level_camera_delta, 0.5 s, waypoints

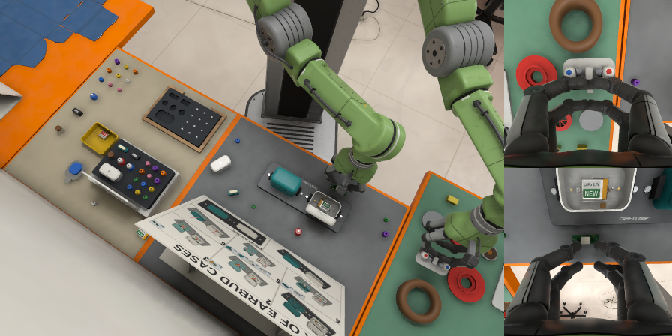R 241 822 276, 0 100 0, -85 0 52, 17, tips 18 -17 147, 18 17 146, -18 17 147, -18 -17 147. L 433 790 88, -16 95 -26, -85 0 52, 4, tips 19 11 131, 18 -9 131, -18 -6 130, -18 6 130. Base. Camera 853, 0 94 35, 100 0 0

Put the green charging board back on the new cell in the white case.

R501516497500500500499i500500500m500501500r500499500 L500500500500500500496t500496498i499506497m500503498r500497498
